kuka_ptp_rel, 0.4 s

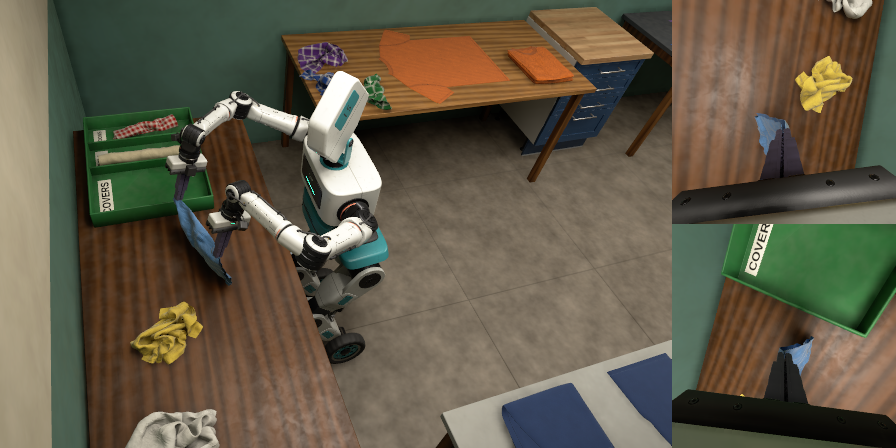R joints 109 26 -91 75 95 -87 -55, 596 -121 199, 29 8 -96, -92 -25 -30, 1. L joints 120 34 -100 97 97 -91 -14, 516 167 202, 29 9 -95, 92 25 31, 2. Torso joints 264. Base. Camera 686 1254 1606, -31 -59 -74, -93 34 12

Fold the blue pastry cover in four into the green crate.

R: PTP_REL {A1 -0.92, A2 -6.87, A3 1.71, A4 -14.85, A5 -2.06, A6 2.94, A7 -10.38}
R: GRIP(0.0)
L: PTP_REL {A1 0.80, A2 -2.52, A3 -1.26, A4 -7.13, A5 -3.16, A6 0.99, A7 -2.20}
L: GRIP(0.1)
SET_torso({t1 0.9})
